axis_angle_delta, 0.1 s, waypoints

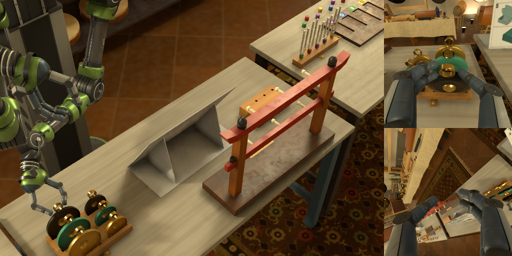R 669 -318 710, 58 34 -74, -45 -63 -64, 40, tips 0 -28 145, 12 28 147, -12 29 146. L 482 -343 148, 94 6 -35, 1 -99 -15, 38, tips 0 28 145, 12 -27 146, -12 -27 147. Base. Camera 1518 -728 1587, -50 48 -72, 69 73 1

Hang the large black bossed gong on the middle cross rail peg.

right position: 0.0 0.0 0.0; rotation: -0.76 0.64 -0.11 0.5; gripper: 4.0; thumb: 0.0 0.0 0.0; index: 0.0 0.0 0.0; middle: 0.0 0.0 0.0
left position: 0.0 0.0 0.0; rotation: 0.68 -0.74 0.01 0.5; gripper: 2.7; thumb: 0.0 -0.6 0.0; index: 0.0 0.5 0.0; middle: 0.0 0.7 0.0
base: 0.0 0.0 0.0
